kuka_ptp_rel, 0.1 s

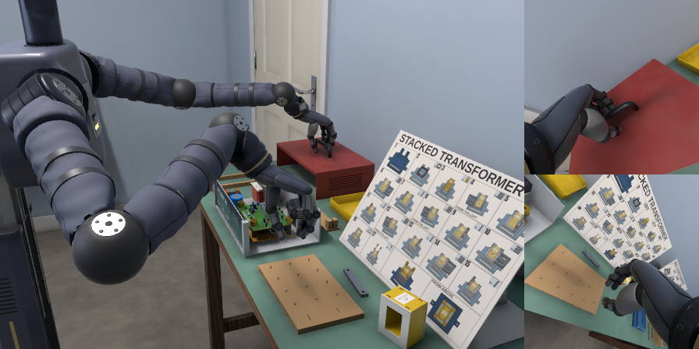R joints 37 64 -38 128 36 -91 42, 480 -329 972, 0 -30 -96, 100 0 0, 21, tips 15 29 125, 23 64 126, 6 65 125, -10 40 66, -21 39 60. L joints 67 30 -63 59 39 -55 39, 767 263 924, 13 1 -99, -98 -11 -13, 29, tips 15 -25 125, 21 -69 125, 4 -69 125, -13 -70 122, -28 -71 109. Torso joints 707. Base. Camera 244 -1077 1397, 22 90 -37, 97 -24 -2

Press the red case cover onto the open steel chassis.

R: GRIP(21.0)
L: GRIP(19.2)
L: SET_thumb({thumb_x -0.1, thumb_y -3.0, thumb_z 0.0})
L: SET_index({index_x 0.0, index_y 2.0, index_z 0.0})
L: SET_middle({middle_x 0.0, middle_y 2.5, middle_z 0.0})
L: SET_ring({ring_x 0.0, ring_y 2.5, ring_z 0.0})
L: SET_little({little_x 0.0, little_y 2.4, little_z 0.0})
